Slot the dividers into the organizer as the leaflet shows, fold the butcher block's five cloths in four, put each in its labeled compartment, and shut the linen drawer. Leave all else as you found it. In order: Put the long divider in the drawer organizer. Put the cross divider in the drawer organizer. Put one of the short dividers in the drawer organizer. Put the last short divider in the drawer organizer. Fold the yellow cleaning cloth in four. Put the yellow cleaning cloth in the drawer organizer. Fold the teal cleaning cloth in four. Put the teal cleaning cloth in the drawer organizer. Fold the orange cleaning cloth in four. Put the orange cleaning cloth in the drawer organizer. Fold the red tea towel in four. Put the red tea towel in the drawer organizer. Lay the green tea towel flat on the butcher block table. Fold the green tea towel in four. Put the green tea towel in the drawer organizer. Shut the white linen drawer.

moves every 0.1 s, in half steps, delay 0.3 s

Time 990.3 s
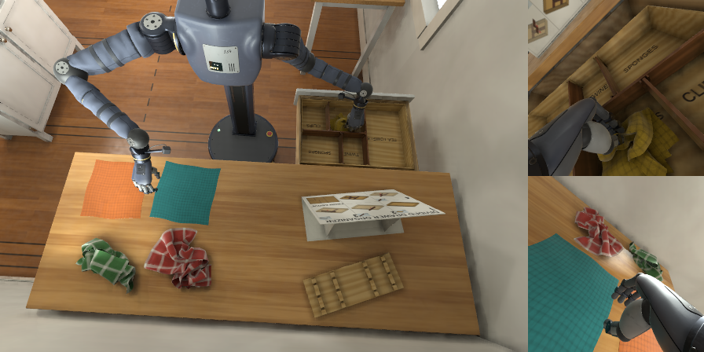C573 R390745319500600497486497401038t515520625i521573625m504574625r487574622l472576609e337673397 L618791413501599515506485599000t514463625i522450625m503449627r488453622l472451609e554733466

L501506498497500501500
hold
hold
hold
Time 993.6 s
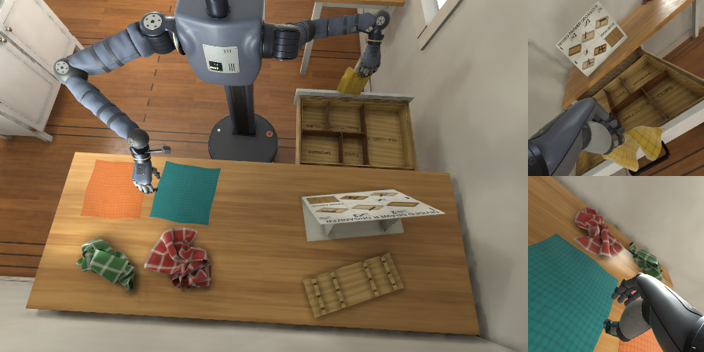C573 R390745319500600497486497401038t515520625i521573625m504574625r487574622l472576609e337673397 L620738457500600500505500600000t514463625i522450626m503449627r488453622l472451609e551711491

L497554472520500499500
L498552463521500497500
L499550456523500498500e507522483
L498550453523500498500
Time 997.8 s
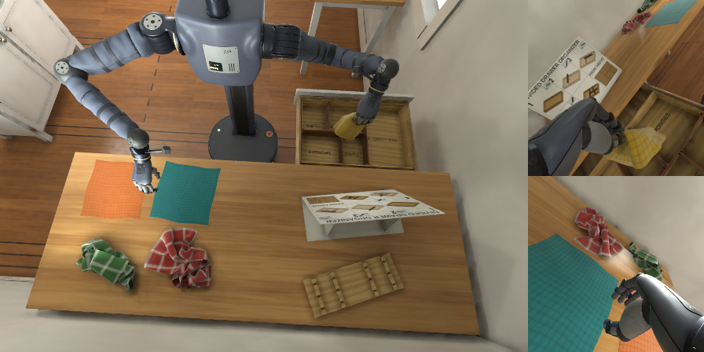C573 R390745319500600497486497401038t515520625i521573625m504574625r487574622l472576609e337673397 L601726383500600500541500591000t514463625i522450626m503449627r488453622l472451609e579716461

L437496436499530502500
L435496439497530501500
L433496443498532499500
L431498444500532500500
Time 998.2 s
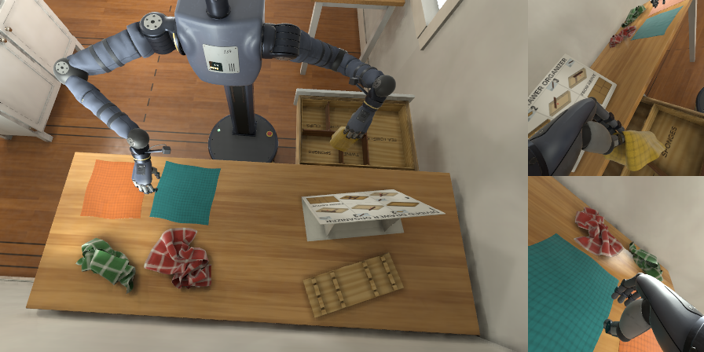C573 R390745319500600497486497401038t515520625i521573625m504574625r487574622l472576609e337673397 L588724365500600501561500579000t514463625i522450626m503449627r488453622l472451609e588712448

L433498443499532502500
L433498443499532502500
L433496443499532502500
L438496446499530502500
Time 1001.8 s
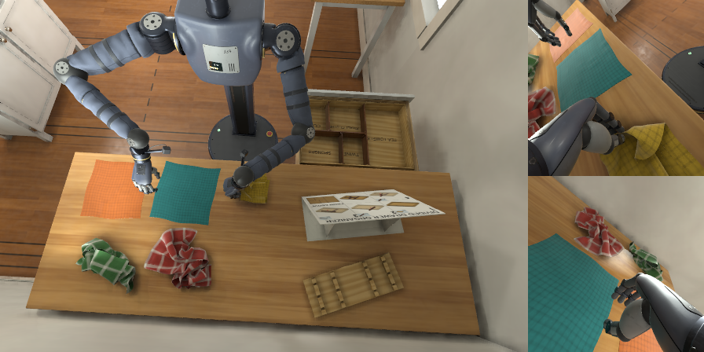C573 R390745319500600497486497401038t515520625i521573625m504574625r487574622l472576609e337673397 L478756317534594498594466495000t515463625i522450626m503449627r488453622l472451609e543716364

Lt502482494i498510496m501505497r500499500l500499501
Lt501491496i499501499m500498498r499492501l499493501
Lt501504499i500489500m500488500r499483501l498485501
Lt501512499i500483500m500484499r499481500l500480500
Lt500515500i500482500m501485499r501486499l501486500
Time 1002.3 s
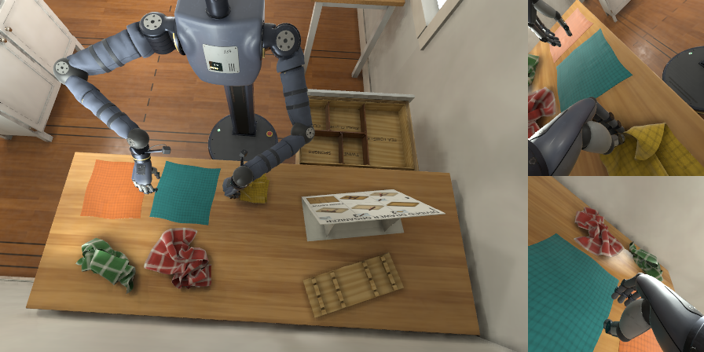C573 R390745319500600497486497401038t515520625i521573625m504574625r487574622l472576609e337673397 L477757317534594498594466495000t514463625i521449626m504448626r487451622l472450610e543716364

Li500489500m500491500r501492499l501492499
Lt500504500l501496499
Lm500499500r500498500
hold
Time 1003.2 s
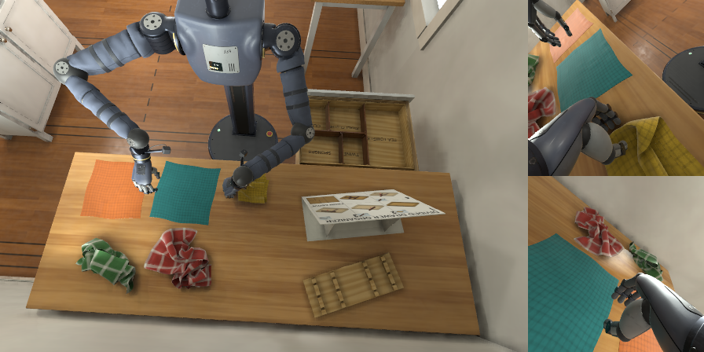C573 R390745319500600497486497401038t515520625i521573625m504574625r487574622l472576609e337673397 L477757317534594498594466495031t515476624i521430626m504430625r488430622l472428609e542716363

L487496501
L487494501
L486492500
L487488501
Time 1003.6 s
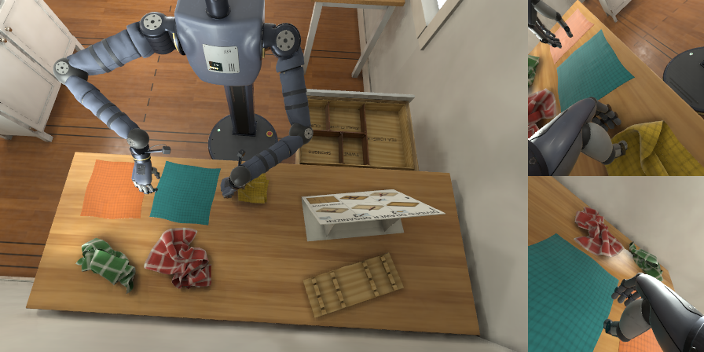C573 R390745319500600497486497401038t515520625i521573625m504574625r487574622l472576609e337673397 L475756317534594498594466495030t515476624i521431626m504430625r487430622l472428609e541716363

L488480499
L491472499
L496466495
L501460491
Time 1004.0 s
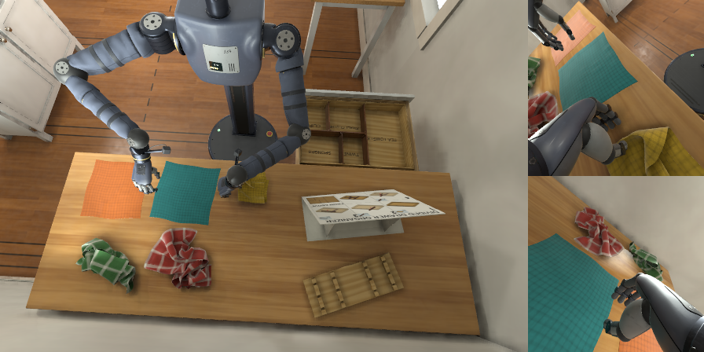C573 R390745319500600497486497401038t515520625i521573625m504574625r487574622l472576609e337673397 L472754317534594498594466495030t515476624i521431626m504430625r487430622l472428609e538715361

L505460489
L508468491
L509478494
L506490499
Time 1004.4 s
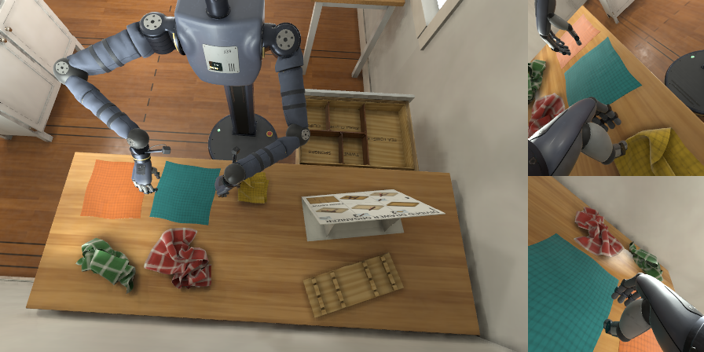C573 R390745319500600497486497401038t515520625i521573625m504574625r487574622l472576609e337673397 L471748316534594498594466495030t515476624i521431626m504430625r487430622l472428609e537713360

hold
hold
L506502499499500502500t500502500i500497500m500498500r500498500l500498500
L511502498498500506500t500507500i500493500m500493500r500493500l500493500
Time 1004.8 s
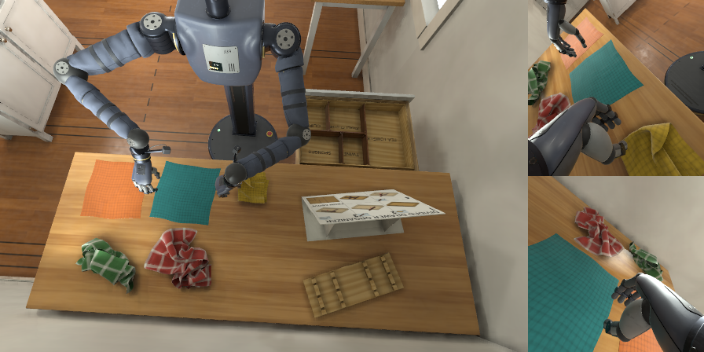C573 R390745319500600497486497401038t515520625i521573625m504574625r487574622l472576609e337673397 L472743315534594498594466495030t515476624i521431626m504430625r487430622l472428609e538711358

L515504496496500509500
L517506497495500511500
L517506497495502511500
L515504496496502509500
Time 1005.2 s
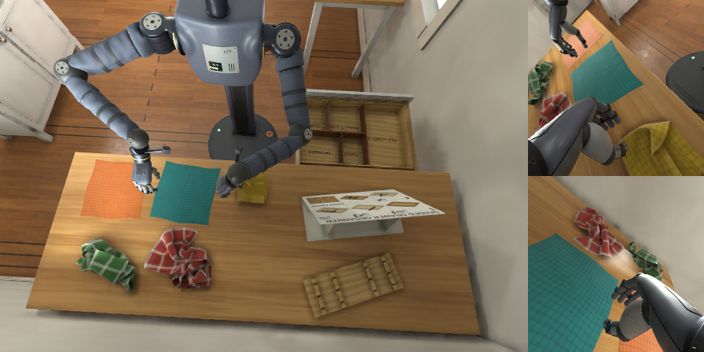C573 R390746319500600497486497401038t515520625i521573625m504574625r487574622l472576609e337673397 L474743314531595497595469495038t515480624i521427626m504426625r487426622l472424609e539711359

L515504496496500509500
L514504497498500511500
L517506497498500511500
L517506497495502511500
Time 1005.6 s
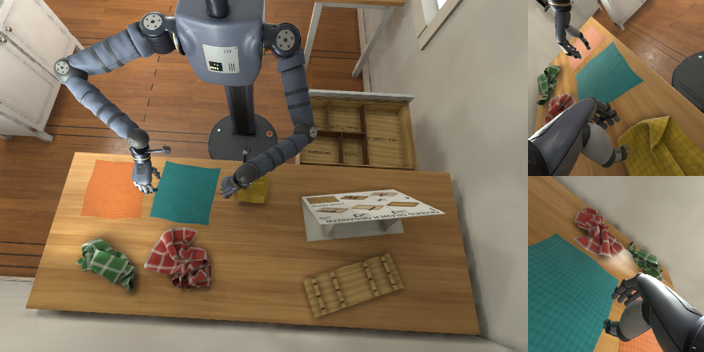C573 R390745319500600497486497401038t515520625i521573625m504574625r487574622l472576609e337673397 L477744313524597493597476495044t515483624i521424626m504423625r487423622l472421609e544713362

L515504496495502511500
L515506496496500509500
L515504496496500509500
L517506497496500509500
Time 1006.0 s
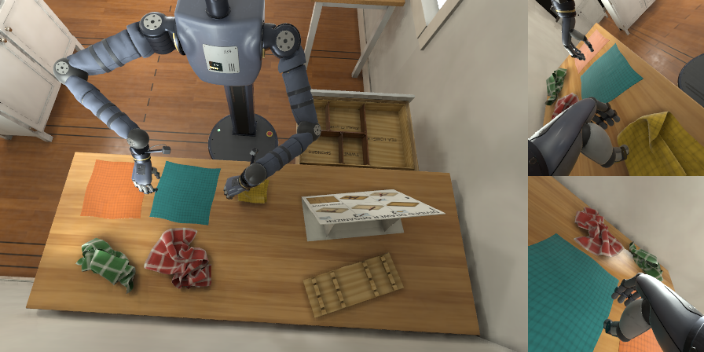C573 R390745319500600497486497401038t515520625i521573625m504574625r487574622l472576609e337673397 L480745313516598490599484495044t515483624i521424626m504423625r487423622l472421609e549715365

L517506497495502511500
L516506498497502512500
L517506497498500511500
L515506496496500509500
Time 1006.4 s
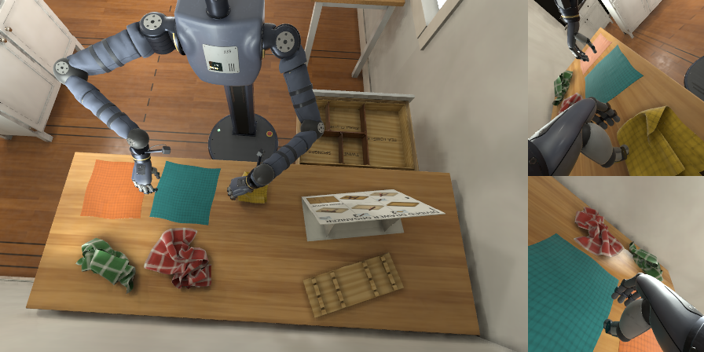C573 R390745319500600497486497401038t515520625i521573625m504574625r487574622l472576609e337673397 L483747311507599487600492495044t515483624i521424626m504423625r487423622l472421609e554718369

L517510497496500507500
L516516498
L516522501501500503500
L517524500
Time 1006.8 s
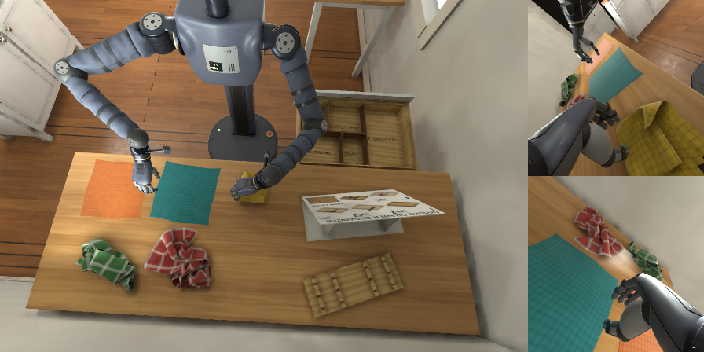C573 R390745319500600497486497401038t515520625i521573625m504574625r487574622l472576609e337673397 L486748310501599485600498495044t515483624i521424626m504423625r487423622l472421609e557719372

L516528501
L513528506
L505524513
L502518518
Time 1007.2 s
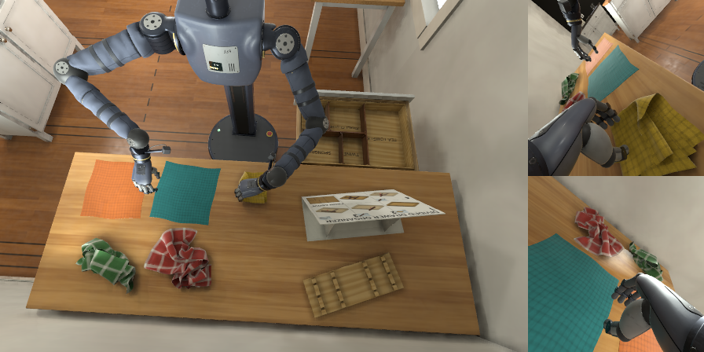C573 R390745319500600497486497401038t515520625i521573625m504574625r487574622l472576609e337673397 L490754311499599485600500495044t515483624i521424626m504423625r487423622l472421609e559721376

L502512526
L502506530
L502502533
L502500533
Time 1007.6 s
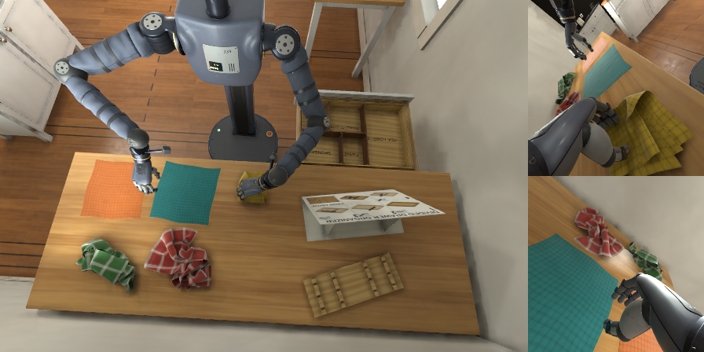C573 R390745319500600497486497401038t515520625i521573625m504574625r487574622l472576609e337673397 L491758314499599484600500495044t515483624i521424626m504423625r487423622l472421609e561722379

L502500533
L500500532
L500500532
L502500533
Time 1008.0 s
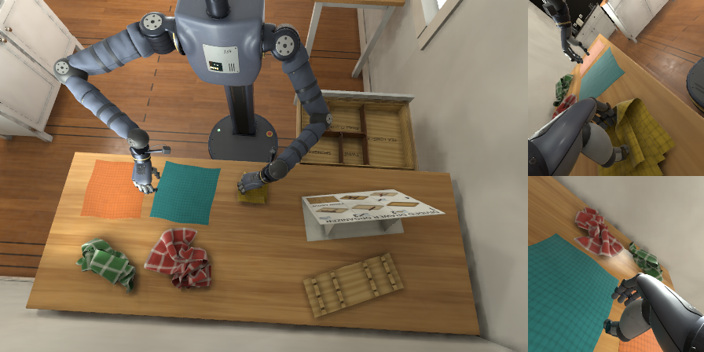C573 R390745319500600497486497401038t515520625i521573625m504574625r487574622l472576609e337673397 L491758320499599484600500495044t515483624i521424626m504423625r487423622l472421609e564723383

L502500533
L500500532
L500500532
L500500532
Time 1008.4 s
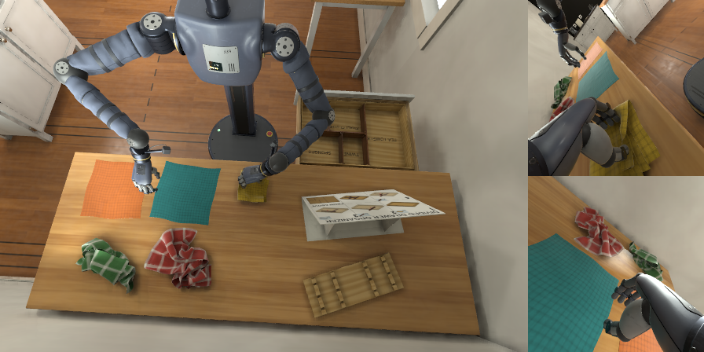C573 R390745319500600497486497401038t515520625i521573625m504574625r487574622l472576609e337673397 L491758327499599484600500495044t515483624i521424626m504423625r487423622l472421609e567724387

L500500532
L500498532
L502496530
L499490526
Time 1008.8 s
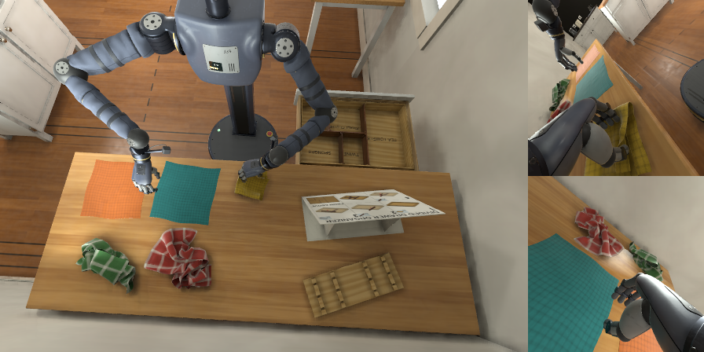C573 R390745319500600497486497401038t515520625i521573625m504574625r487574622l472576609e337673397 L491758334499599484600500495044t515483624i521424626m504423625r487423622l472421609e570724391

L499482519
L499476512
L498470503
L497468498
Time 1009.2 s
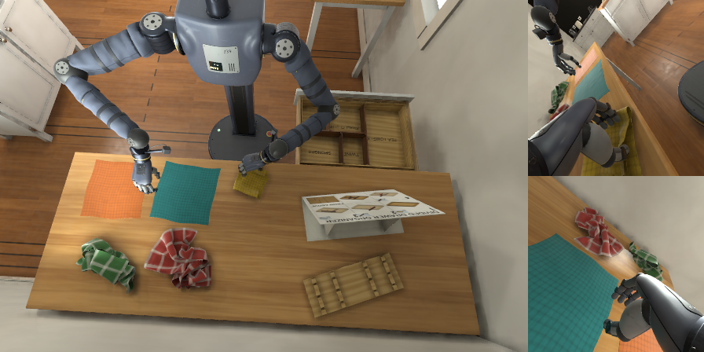C573 R390745319500600497486497401038t515520625i521573625m504574625r487574622l472576609e337673397 L491756340499599484600500495044t515483624i521424626m504423625r487423622l472421609e573723394

L496468495
L496470492
L497472493
L499474494
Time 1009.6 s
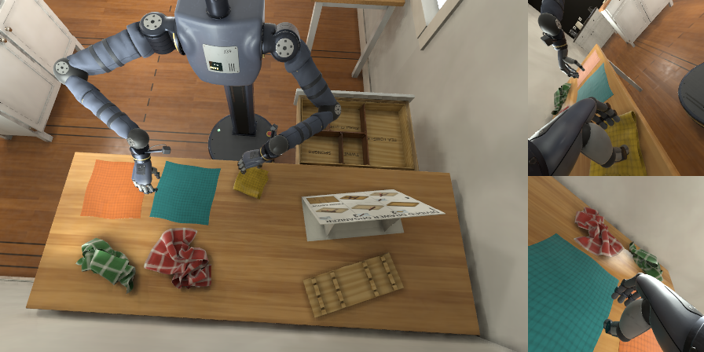C573 R390745319500600497486497401038t515520625i521573625m504574625r487574622l472576609e337673397 L491750340499599484600500495044t515483624i521424626m504423625r487423622l472421609e574722393

L498484496
L498494499
hold
hold
